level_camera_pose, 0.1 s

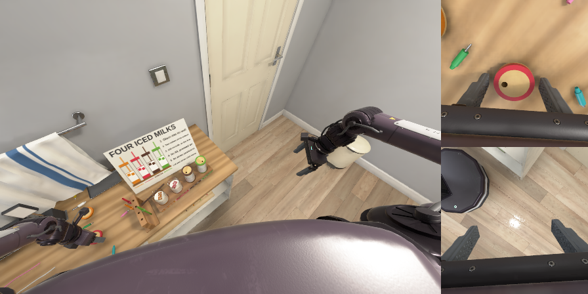R 353 582 329, -26 97 4, 17 0 99, 110. L -594 812 53, 0 100 0, 96 0 -27, 75. Base. Camera 833, 0 82 58, 100 0 0
R588646332474597504517500599110 L352703263500600500596500473075 B500500500

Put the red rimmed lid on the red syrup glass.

R588646332474596504517500599110 L352703264500600500596500473035
